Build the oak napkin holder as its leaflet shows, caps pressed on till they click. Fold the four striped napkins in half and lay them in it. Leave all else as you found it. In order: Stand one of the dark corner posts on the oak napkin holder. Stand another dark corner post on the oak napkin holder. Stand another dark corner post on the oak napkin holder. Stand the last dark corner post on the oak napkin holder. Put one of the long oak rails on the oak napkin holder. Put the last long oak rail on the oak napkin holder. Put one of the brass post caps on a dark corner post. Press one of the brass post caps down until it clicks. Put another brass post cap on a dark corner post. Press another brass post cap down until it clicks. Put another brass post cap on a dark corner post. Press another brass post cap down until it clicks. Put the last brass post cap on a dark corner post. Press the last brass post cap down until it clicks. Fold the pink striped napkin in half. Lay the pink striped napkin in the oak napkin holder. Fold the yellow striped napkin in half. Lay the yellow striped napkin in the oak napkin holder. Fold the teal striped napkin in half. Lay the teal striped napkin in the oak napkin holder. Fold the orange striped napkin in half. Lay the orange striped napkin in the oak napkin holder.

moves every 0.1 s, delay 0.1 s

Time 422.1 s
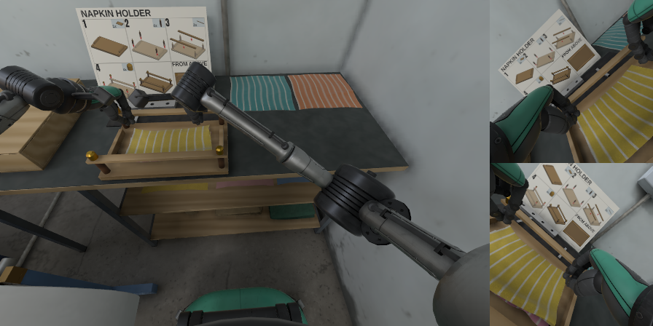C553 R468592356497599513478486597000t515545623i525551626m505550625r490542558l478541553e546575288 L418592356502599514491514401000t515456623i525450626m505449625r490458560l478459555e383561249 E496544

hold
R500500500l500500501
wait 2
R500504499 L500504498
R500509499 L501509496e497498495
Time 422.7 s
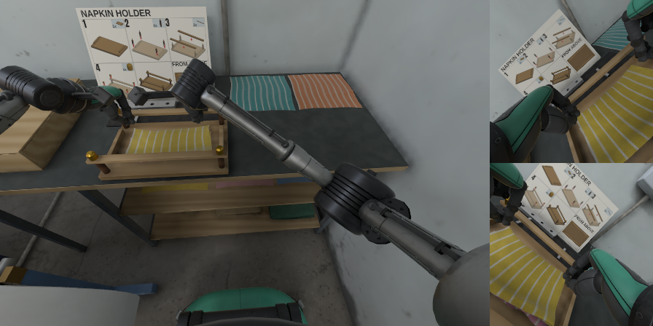C553 R468591357497599513478486597000t515544623i524551626m505550625r490541560l478540555e546575288 L418592356502599514491514401000t515456623i525450626m505449625r490458560l478459555e383561249 E496544

R500516499 L501515493
R500520498 L502518492
R500521498e504505496 L502520491
R500518498 L502518493
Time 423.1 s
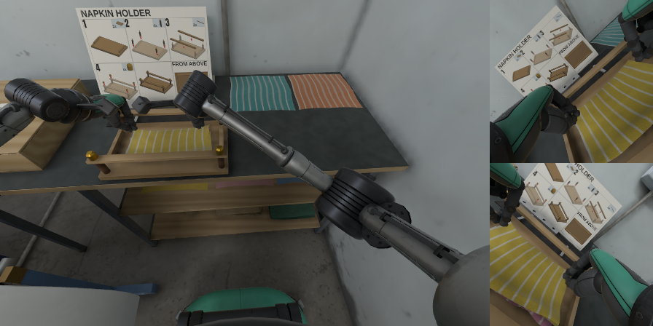C553 R468597356497599513478486597000t515544623i524551626m505550625r490541560l478540555e547578287 L418598354502599514491514401000t515456623i525450626m505449625r490458560l478459555e381561246 E496544

R500514498 L501513495
R500511499 L500510498
R500508500 L500507499
R500508500 L500507500
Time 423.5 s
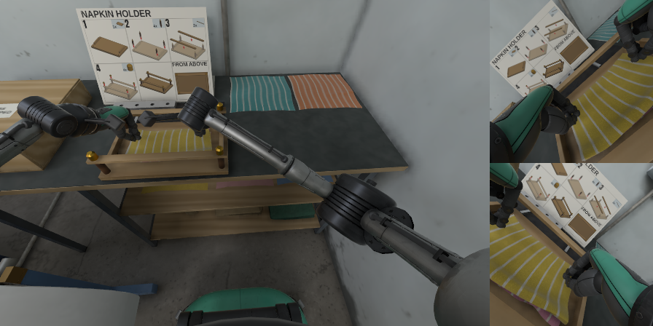C553 R468603356497599513478486597000t515544623i524551626m505550625r490541560l478540555e548579285 L419604352502599514491514401000t515456623i525450626m505449625r490458560l478459555e381562244 E496544

R500508499 L501507500
R500508499 L500507500
R500507500 L500506500
R500506501t500500499 L500506501
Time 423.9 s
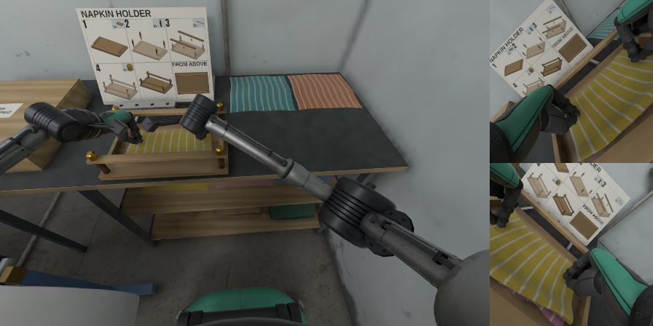C553 R468607355497599513478486597000t515544623i524551626m505550625r490541560l478540555e548580284 L419607352502599514491514401000t515456623i525450626m505449625r490458560l478459555e382563244 E496544

R500503502 L500504503
R500501504t501508497i499495498m500497498 L500501504t501492497i498507497m500505498
R500500505t502516494i497491496m500493497r500500499l501500499 L499501505t502484493i497511495m500508496r500500499l500500499
R499500506t502518493i497490496m500492496r500501498l500501498 L499501506t502482492i496511495m500509495r500499498l500500498
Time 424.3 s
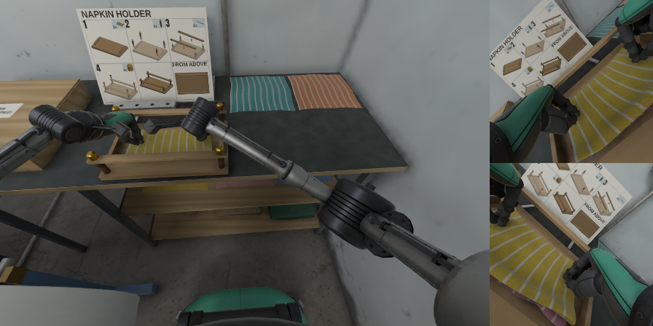C553 R468609356497599513478486597000t515544622i524550626m505549624r490541560l478540555e548581284 L419608353502599514491514401000t515456623i525451625m505450625r490458560l478459555e382564245 E496544

R499500505r500501497 L500501507r500499497l500499498
R500500505i497490496l500501498 L500500506i495508497l500499498
R500500505t502515494m501493496r500501498l500501498 L500500506t502484493i496509496r500499498l500499498
R500500506r500501498 L499501506t503484494i496510496m500508496
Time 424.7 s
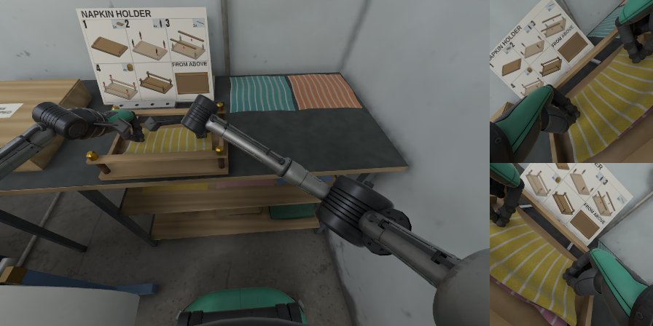C553 R467609359497599513478486597000t515548622i525550626m504547624r490542558l478541553e547580285 L419608356502599514491514401000t515453622i524452625m505451624r490458558l478459553e384565246 E496544

R500500505 L499500506r499499499
R500500505t502515493i495491496 L499500506
R500500506 L500500506t502484493
R500499506 L500500505r500500499
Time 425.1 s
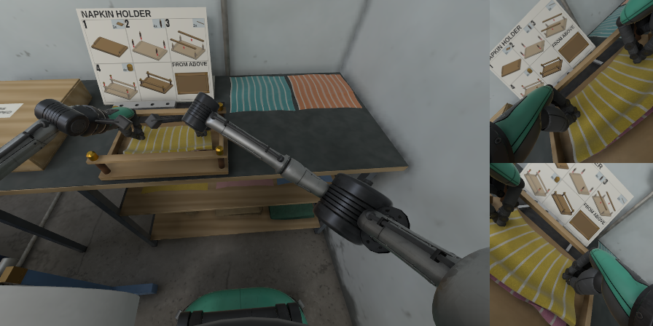C553 R467609361497599513478486597000t516548622i525550626m505547624r490543556l478542551e546579286 L418608358502599514491514401000t515453623i525453625m506451625r490457556l478458551e385566248 E496544

R500496503i497489495 L500497503
R500492501i497488495 L500494501
R500490499 L500491500
R500489498 L500490499t502484493
